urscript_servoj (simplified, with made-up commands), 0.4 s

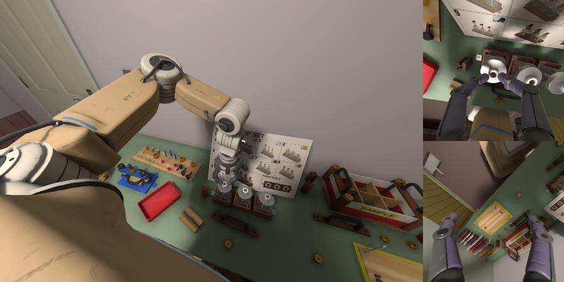R joints 157 46 -123 129 -78 43 104, 282 -316 356, 0 0 -100, 50 87 0, 126, tips 0 -74 146, 0 74 147. L joints 103 23 -114 107 -69 4 -65, 367 195 124, -1 0 -100, 55 -84 -1, 15, tips 0 16 146, 0 -16 147. Torso joints 466. Base. Head 38 42. Camera 90 50 623, 59 45 -67, 61 -79 0
right: servoj([2.7413, 0.8055, -2.1519, 2.2492, -1.3695, 0.7581, 1.8150])
right: rq_move(0)
right: set_thumb([0.000, -0.074, 0.146])
right: set_index([0.000, 0.074, 0.147])
left: servoj([1.7902, 0.4085, -1.9877, 1.8609, -1.1990, 0.0760, -1.1330])
left: rq_move(224)
left: set_thumb([0.000, 0.016, 0.146])
left: set_index([0.000, -0.016, 0.147])
set_torso([0.466])
set_base([0.000, 0.000, 0.0000])
set_head([0.6556, 0.7339])

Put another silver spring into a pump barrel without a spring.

left: servoj([1.8048, 0.4222, -1.9827, 1.8758, -1.2073, 0.0860, -1.1323])
left: rq_move(218)
left: set_thumb([0.000, 0.017, 0.146])
left: set_index([0.000, -0.017, 0.147])
set_base([0.000, 0.000, 0.0002])
